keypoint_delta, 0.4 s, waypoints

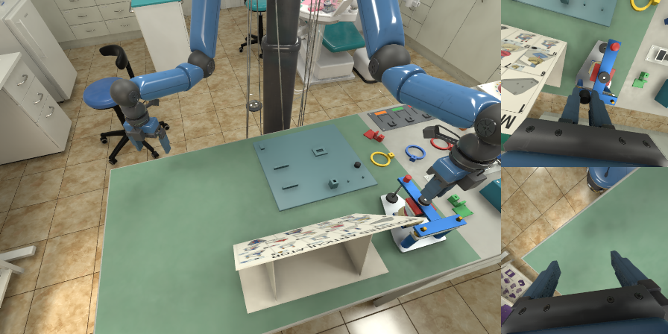R -366 619 586, 0 100 0, 99 0 -15, 94. L 429 530 325, 0 100 1, 95 0 31, 21. Base. Camera 761, -3 79 62, 100 4 0

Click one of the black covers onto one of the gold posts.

R500500500 L508496452493500495510500501 B500500500
